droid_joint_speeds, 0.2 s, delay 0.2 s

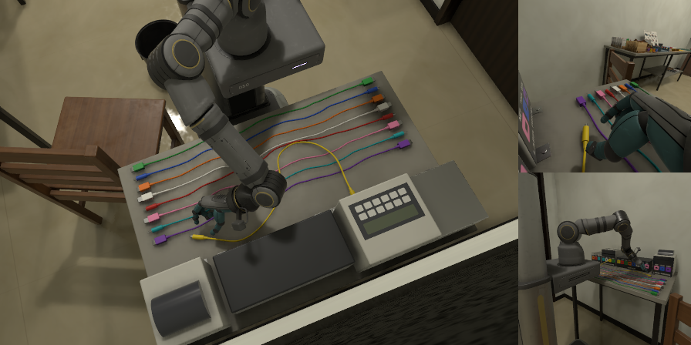R joints 51 73 53 90 75 -94 16, 471 -262 43, 35 -51 -78, -82 -57 0, 21, tips 13 16 104, 13 63 105, 5 36 62. Torso joints 575. Base. Camera 732 -175 974, -34 9 -94, 37 93 -5

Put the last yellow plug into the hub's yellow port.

[-0.15, 0.19, -0.16, -0.27, -0.14, -0.01, 0.27, 0.73, 0.000, 0.000, 0.000, 0.000, 0.000, 0.000, 0.000, 0.000, 0.000, 0.000, 0.000, 0.000, 0.00]
